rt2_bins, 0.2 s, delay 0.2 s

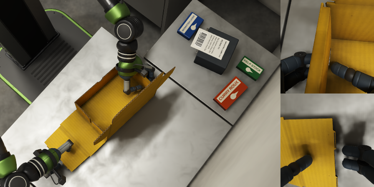R 507 -274 796, 2 31 -95, -6 -95 -32, 46, tips 0 -32 130, 12 31 131, -12 31 131. L 554 86 785, 58 0 -82, -3 -100 -2, 14, tips 0 14 126, 12 -17 130, -12 -17 127. Base. Camera 764 -189 2030, -16 19 -97, 76 65 1

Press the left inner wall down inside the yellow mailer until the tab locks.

0 127 128 129 128 128 128 162 128 128 128 128 128 128 128 128 128 127 129 131 126 125 124 204 128 126 128 128 128 128 128 130 128 128 128 128
